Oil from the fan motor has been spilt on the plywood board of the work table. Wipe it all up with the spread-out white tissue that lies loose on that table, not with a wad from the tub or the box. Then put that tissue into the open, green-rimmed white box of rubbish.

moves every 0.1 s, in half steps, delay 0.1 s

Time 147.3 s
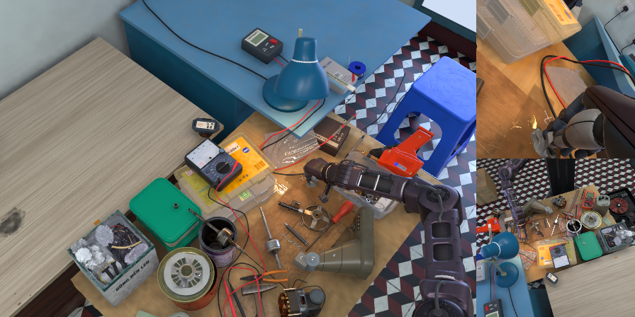C556 R569804434507599513434495575000t510538605i518541605m502543607r490539602l477540592e624728371

R497500494500512500500
R497498494499520501500
R497500494499526501500t504513496i498491497
R496500496497526500500t503512496i498492497
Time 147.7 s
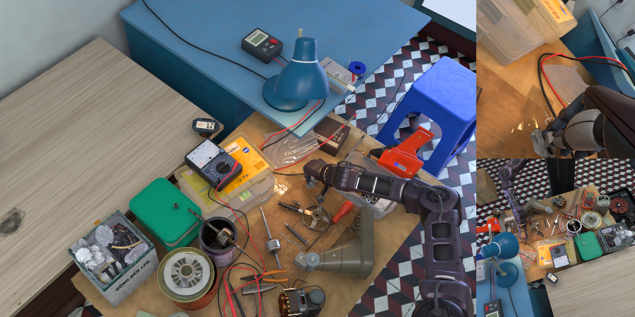C556 R569804433508599512441495581000t510538605i519541605m503543607r490539602l477540592e624729371

R496500496497526500500t503513496
R496500496497526500500t503511497i499492497m500493497
R497500494497528500500t503513496i499491497
R497500494497528500500t504515495i498490496m501493496
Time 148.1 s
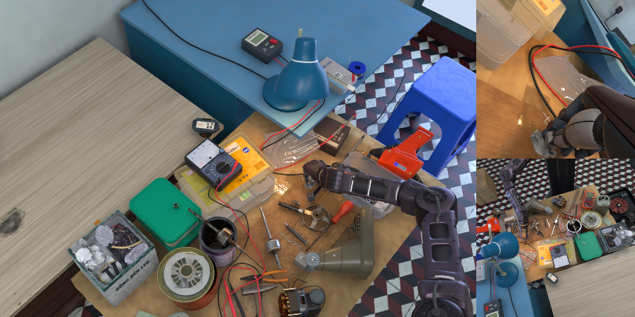C556 R568804432509599508457497590000t510538605i519542605m503543607r490539602l477540592e622730371

R497500494497528500500t503510497i498493497m501494497
R496500496497528500500t503512496i498492497
R496500496497528500500t503510497i498493497
R496500496497526500500t503512496i498492497
